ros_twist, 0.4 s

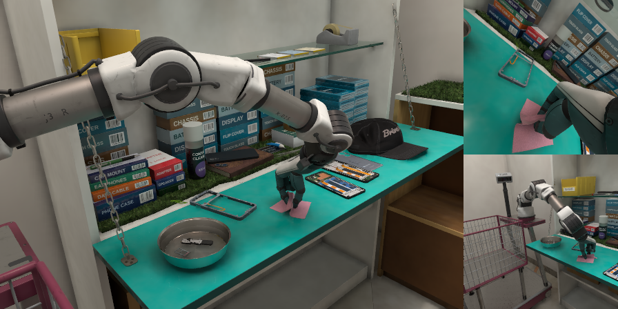R 160 -825 14, 0 -6 -100, 100 -1 0, 0, tips 16 37 123, 16 59 124, 6 44 64, -10 42 57. Camera -432 -179 489, 73 -58 -37, -63 -77 -5

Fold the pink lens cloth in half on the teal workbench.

twist: {linear: {x: -0.001, y: 0.000, z: 0.002}, angular: {x: 0.00, y: 0.00, z: 0.00}}
gripper: {position: 0.001}
thumb: {thumb_x: 0.000, thumb_y: 0.007, thumb_z: 0.000}
index: {index_x: 0.000, index_y: -0.006, index_z: 0.001}
middle: {middle_x: 0.000, middle_y: 0.000, middle_z: 0.000}
ring: {ring_x: 0.000, ring_y: 0.000, ring_z: -0.003}
